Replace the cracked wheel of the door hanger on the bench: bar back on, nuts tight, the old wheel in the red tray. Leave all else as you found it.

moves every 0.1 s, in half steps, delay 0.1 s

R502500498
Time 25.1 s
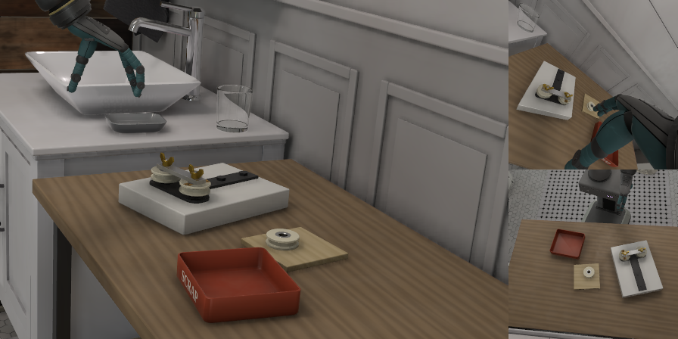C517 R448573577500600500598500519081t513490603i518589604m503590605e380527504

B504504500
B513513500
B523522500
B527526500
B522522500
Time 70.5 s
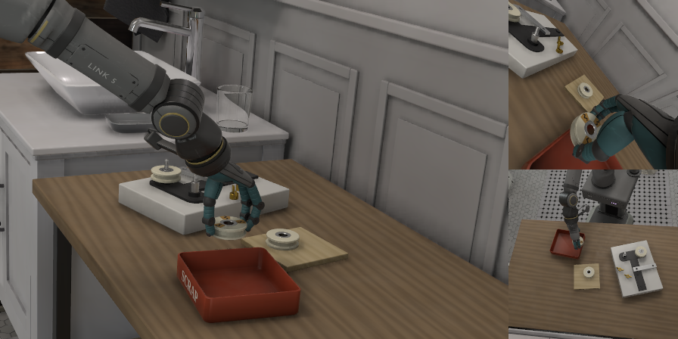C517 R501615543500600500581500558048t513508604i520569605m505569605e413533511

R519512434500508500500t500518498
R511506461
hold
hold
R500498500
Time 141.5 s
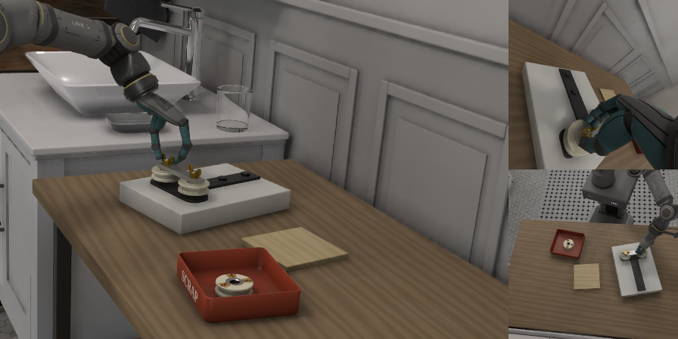C517 R471612619500600500596500472025t513521604i520559606m505557605e402552560

R498466500500456500500t516483498i500514499m497519498
R498452500500480500500t501486500m501513501
R497440494500486500500t490491502i500504500m503506502
R488424484500482500500t486497502
R478412473500478500500t488500501
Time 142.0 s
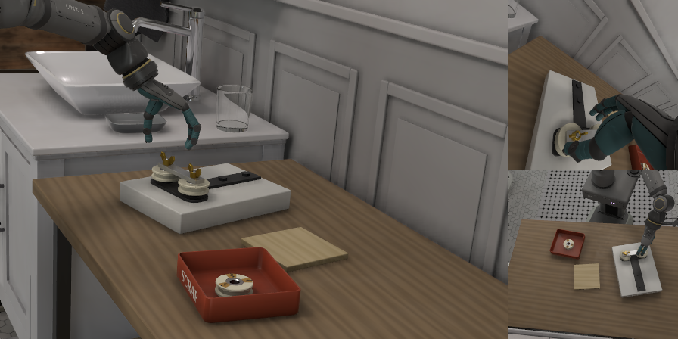C517 R470603619500600500600500501061t523502604i520575605m504577605e401543552

R469408463500474500500t492501500m501499500
R467416461500472500500
R472434466500472502500
R479452475500474502500
R490472484
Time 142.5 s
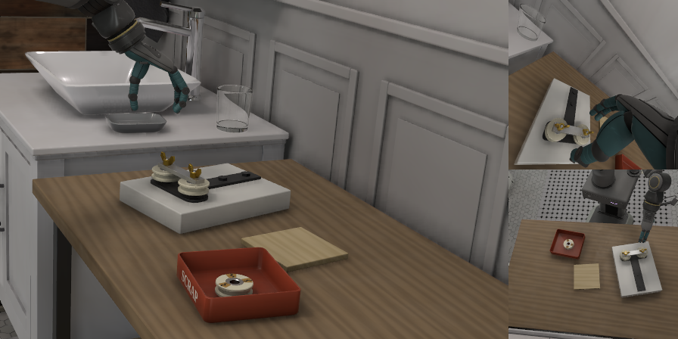C517 R464586612500600500598500520060t513503605i520575606m505576605e397534539

R495486491500492500500
hold
hold
hold
hold
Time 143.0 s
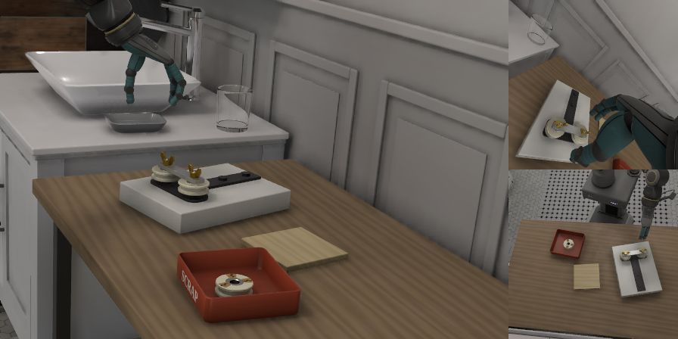C517 R463584611500600500597500526060t513503605i520575606m505576605e396532535

hold
R502500498
hold
hold
R502500498
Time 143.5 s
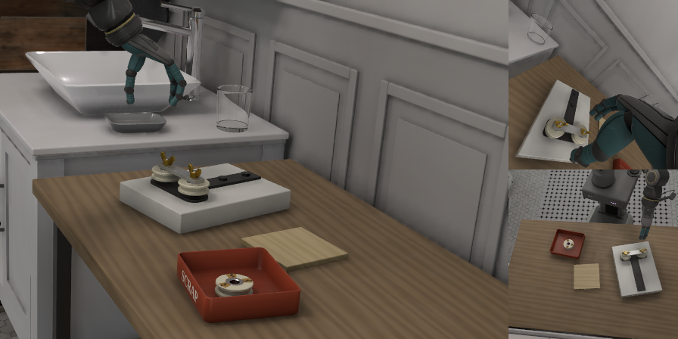C517 R463584611500600500597500525060t513503605i520575606m505576605e396532535

done
